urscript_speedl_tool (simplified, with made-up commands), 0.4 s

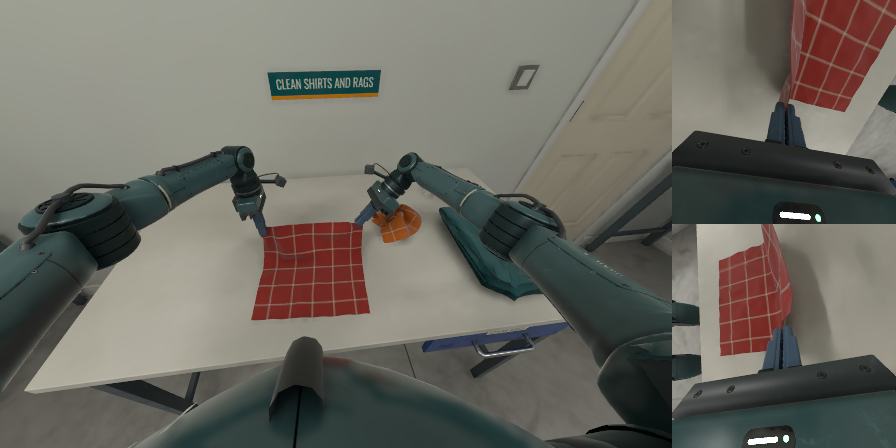R 71 453 500, -63 76 -18, -13 13 98, 2. L -211 454 462, 10 99 -13, 11 -14 -98, 2. Base. Head -7 43. Camera 1380, 0 68 73, 100 0 0

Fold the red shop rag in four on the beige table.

right: speedl(in_tool([0.009, -0.039, -0.002, -0.15, 0.01, -0.06]), a=5)
right: rq_move(255)
left: speedl(in_tool([-0.006, 0.022, -0.008, 0.16, 0.01, 0.04]), a=5)
left: rq_move(254)
set_base([0.000, 0.000, 0.000])
set_head([0.00, 0.00])
